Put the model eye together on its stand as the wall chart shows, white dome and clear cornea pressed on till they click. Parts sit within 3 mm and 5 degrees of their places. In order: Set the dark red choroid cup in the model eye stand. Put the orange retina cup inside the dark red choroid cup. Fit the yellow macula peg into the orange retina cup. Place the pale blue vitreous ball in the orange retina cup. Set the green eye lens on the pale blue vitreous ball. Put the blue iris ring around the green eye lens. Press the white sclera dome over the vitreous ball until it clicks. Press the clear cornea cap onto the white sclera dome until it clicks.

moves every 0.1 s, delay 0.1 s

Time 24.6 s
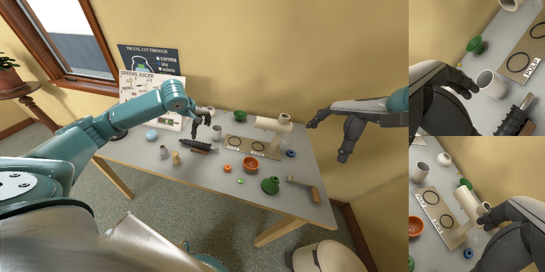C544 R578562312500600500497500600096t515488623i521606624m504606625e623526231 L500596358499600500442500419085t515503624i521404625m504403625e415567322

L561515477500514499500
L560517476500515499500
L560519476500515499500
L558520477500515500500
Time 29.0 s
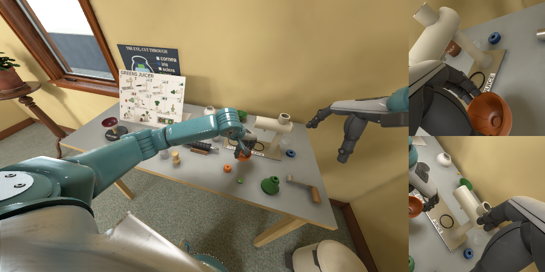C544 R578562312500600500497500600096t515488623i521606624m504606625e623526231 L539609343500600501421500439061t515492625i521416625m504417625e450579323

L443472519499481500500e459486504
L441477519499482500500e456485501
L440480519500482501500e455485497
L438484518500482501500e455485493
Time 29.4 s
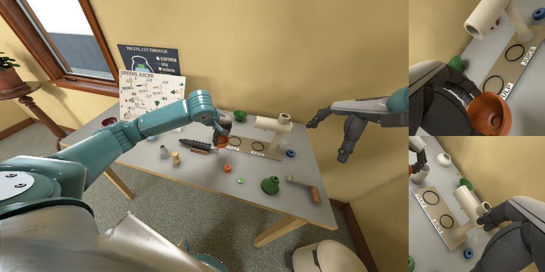C544 R578562312500600500497500600096t515488623i521606624m504606625e623526231 L515598352500600500440500420061t515492625i521416625m504417625e433574325

L438486518500483501500e453484490
L437489517499484500500
L437491517500484500500
L436493517500484501500
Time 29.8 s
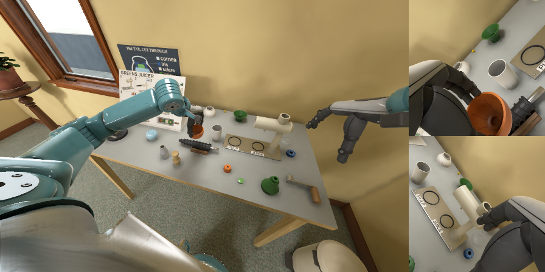C544 R578562312500600500497500600096t515488623i521606624m504606625e623526231 L488592359500600500462500407061t515492625i521416625m504417625e413567321

L436495517500485501500
L437497517500485500500
L437498517500485501500
L436498517500484501500
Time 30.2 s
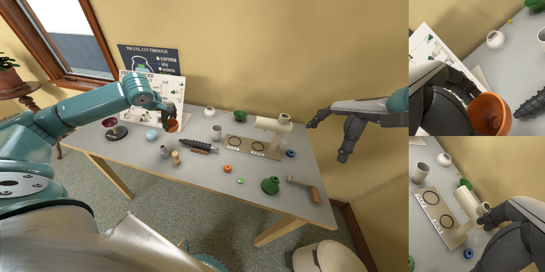C544 R578562313500600500497500600096t515488623i521606624m504606625e623526231 L461590366500600500484500401061t515492625i521416625m504417625e394556310

L436499518500484500500
L437500519500485500500
L437501519500485500500
L437503519500485500500
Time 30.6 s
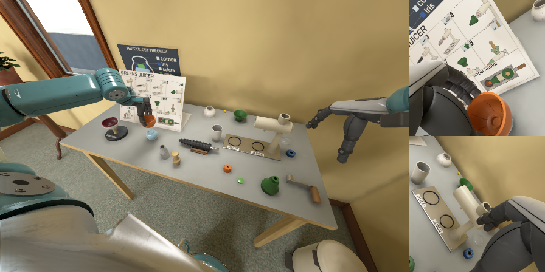C544 R578562313500600500497500600096t515488623i521606624m504606625e623526231 L434590374500600500506500400061t515492625i521416625m504417625e383538299

L437503520500485501500e496485490
L437504521500487501500e497494493
L438504522500489501500
L439504522501492501500
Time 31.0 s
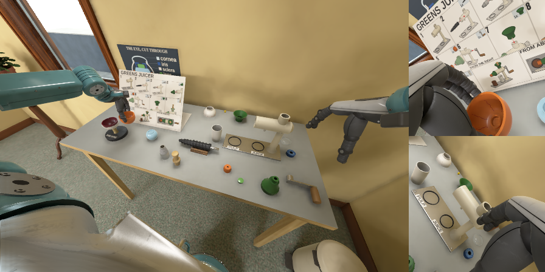C544 R578562312500600500497500600096t515488623i521606624m504606625e623526231 L407592383500600499527499404061t515492625i521416625m504417625e381530295

L442505522501494500500
L447505520
L453504518500499501500
L465503514
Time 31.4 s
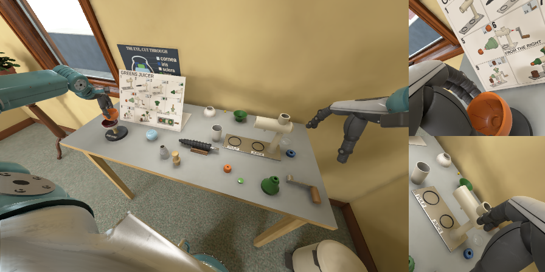C544 R578562313500600500497500600096t515488623i521606624m504606625e623526231 L383594391500600500533500406061t515492625i521416625m504417625e382533296

L478502509
L490501505
L497500502
hold
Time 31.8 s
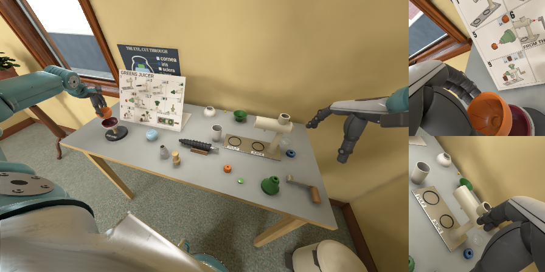C544 R578562313500600500497500600096t515488623i521606624m504606625e623526231 L375594395499600500533500406061t515492625i521416625m504417625e383539299

hold
L500507499
L500516499500500499500
L500526499
L500531500
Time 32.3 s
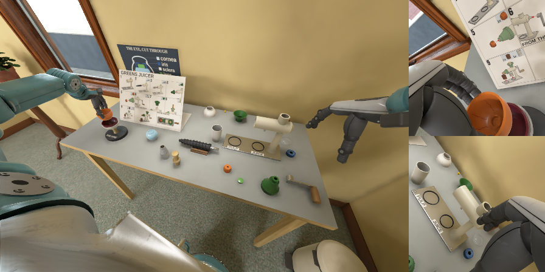C544 R578562313500600500497500600096t515488623i521606624m504606625e623526231 L375597395500600500533500406061t515492625i521416625m504417625e383540300

L500526500
L500517500
hold
L500503500
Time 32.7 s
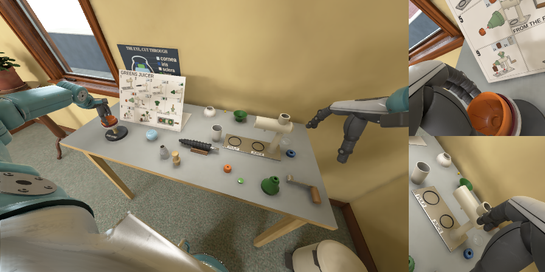C544 R578562312500600500497500600096t515488623i521606624m504606625e623526231 L375608395500600500533500406061t515492625i521416625m504417625e384543301

hold
hold
Lt501488500i500508500m500504500
Lt500496500i500503500m500501500
Lt500501500i500499500m500499500
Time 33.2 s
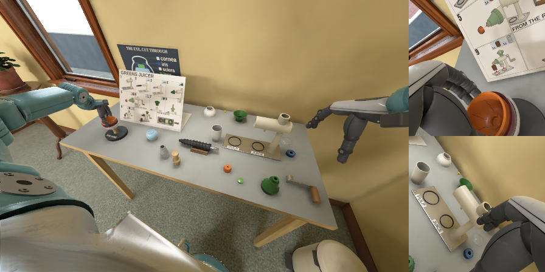C544 R578562313500600500497500600096t515488623i521606624m504606625e623526231 L375608395500600500534500406061t515492625i521416625m504417625e384544301

Lt500501500i500499500
Lt500502500i500498500m500498500
Lt500502500i500498500m500497500
Lt500505500i500494500m500492500
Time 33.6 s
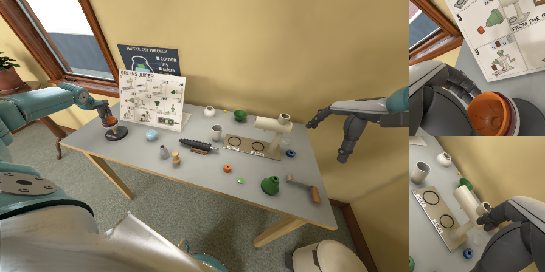C544 R578562313500600500497500600096t515488623i521606624m504606625e623526231 L375609395500600500534500406066t515495625i521414625m504415625e384544301

Lt500507500i500492500m500491500
Lt500505500i500494500
hold
hold
